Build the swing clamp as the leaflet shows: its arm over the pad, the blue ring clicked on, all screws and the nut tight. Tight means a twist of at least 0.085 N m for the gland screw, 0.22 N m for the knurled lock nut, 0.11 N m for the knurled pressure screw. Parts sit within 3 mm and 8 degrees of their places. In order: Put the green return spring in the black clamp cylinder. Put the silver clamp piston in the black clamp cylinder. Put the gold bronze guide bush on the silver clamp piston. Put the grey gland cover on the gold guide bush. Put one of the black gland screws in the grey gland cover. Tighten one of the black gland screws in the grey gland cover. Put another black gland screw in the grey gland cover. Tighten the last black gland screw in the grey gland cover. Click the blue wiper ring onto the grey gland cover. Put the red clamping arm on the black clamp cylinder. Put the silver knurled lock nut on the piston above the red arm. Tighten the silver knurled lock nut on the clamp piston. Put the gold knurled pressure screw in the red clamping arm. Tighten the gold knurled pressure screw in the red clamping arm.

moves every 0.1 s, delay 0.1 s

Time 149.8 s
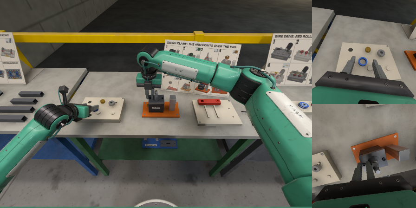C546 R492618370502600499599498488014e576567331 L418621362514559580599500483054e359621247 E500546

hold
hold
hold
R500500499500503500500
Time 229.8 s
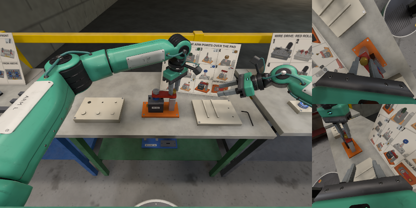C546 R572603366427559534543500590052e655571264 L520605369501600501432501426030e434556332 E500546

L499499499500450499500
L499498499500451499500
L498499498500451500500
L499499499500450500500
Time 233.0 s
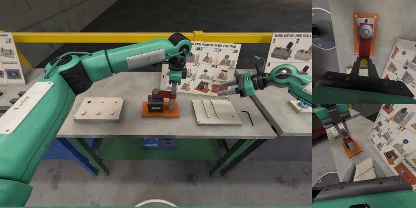C546 R572602366427559534543500590052e655570264 L520604369501600500535499594022e434557332 E500546

L499499499501556500500
L499499499501556500500
L499499499501557500500
L499500499501558499500
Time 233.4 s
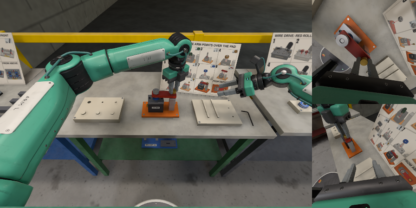C546 R572602366427559534543500590052e655570264 L520604369500600500587500549022e434557332 E500546

L499500499501557499500
L499500499501557499500
L499500499500556499500
L499500499500556499500
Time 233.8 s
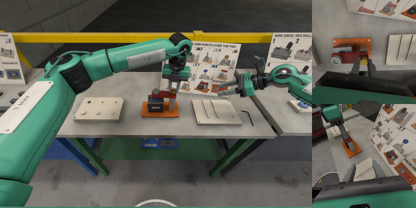C546 R572602367427559535543500590052e655570264 L520604369500600501591500458022e434557332 E500546

L499500499501556499500
L498500499501556499500
L498500499500556500500
L498500500500556500500
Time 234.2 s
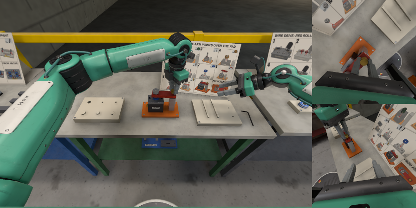C546 R572602367427559534543500590052e655570264 L520604369501600501531500405022e434557332 E500546

L498500500501557500500
L498500500501557500500
L498500499501556500500
L498500500501556500500
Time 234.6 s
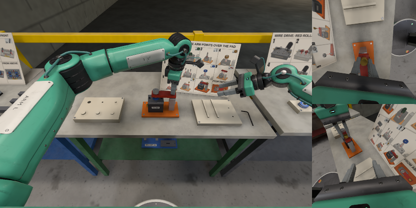C546 R572602367427559535543500590052e655570264 L520604369500600500452500412022e434557333 E500546

L498500500501557500500
L498500500501556500500
L499500500501556499500
L499500500501557499500
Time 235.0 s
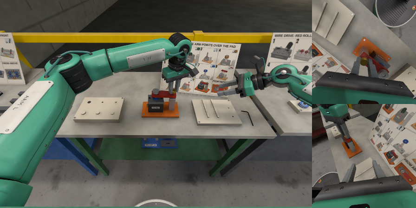C546 R572602367427559535543500590052e655570264 L520604369500600500406500466022e434556333 E500546

L499500499501557499500
L499500499501557499500
L499500499501557499500
L499500499500553500500
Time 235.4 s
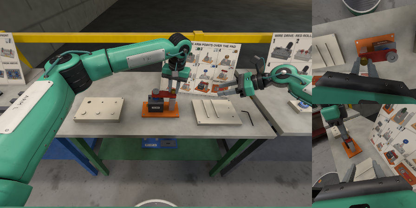C546 R572602367427559534543500590052e655570264 L520604369500600501411500546022e434556332 E500546

L499499499500534500500
hold
L499499499
hold
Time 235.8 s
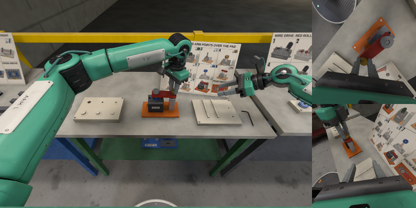C546 R572602367427559534543500590052e655570264 L520604369500600500444500583022e434556332 E500546

hold
L499499499501500500515
L499499499500501499508
L499499499500500499500
hold
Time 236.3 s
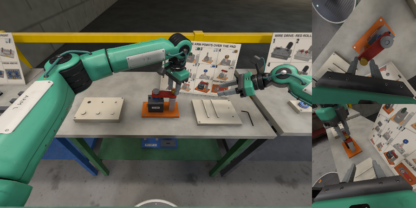C546 R572602367427559534543500590052e655570264 L520605369501600500445500583030e433556332 E500546

L499499499500488500500
L499499499500466500500
L499499498500450500500
L499499498500444500500
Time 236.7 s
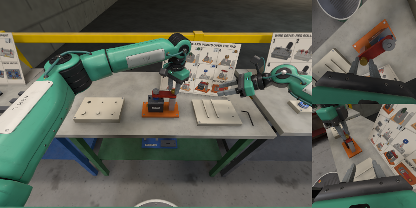C546 R572602366427559534543500590052e655570264 L520605369501600501421500561030e434556332 E500546

L499499499500444500500
L499499499500443499500
L499499499500444499500
L499499499500444500500
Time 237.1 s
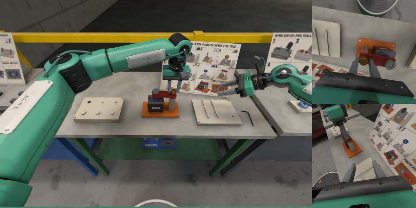C546 R572602366427559534543500590052e655570264 L520605369501600501400501494030e434556332 E500546

L499499499500443500500
L499499499500444499500
L499499499500444499500
L499499499500444499500e501506500
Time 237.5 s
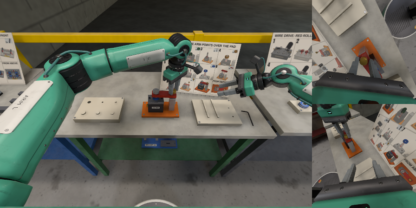C546 R572602366427559534543500590052e655570264 L520605369501600501436501423030e433556332 E500546

L499499499500443500500
L499499499499444500500
L499499499500444500500
L499499498500443499500
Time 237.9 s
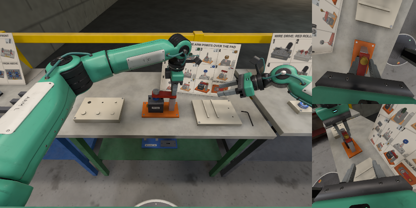C546 R572603366427559535543500590052e655570264 L520605369500600501513501401030e434558332 E500546

L499499498500443499500
L499499499500444500500
L499499499500444500500
L499499499500443500500
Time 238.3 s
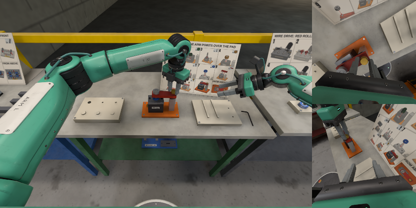C546 R572603366427559534543500590052e655570264 L520605369500600501587500450030e434558332 E500546

L499499499500443500500
L499499499500444500500
L499499499500443499500
L499499499500444499500
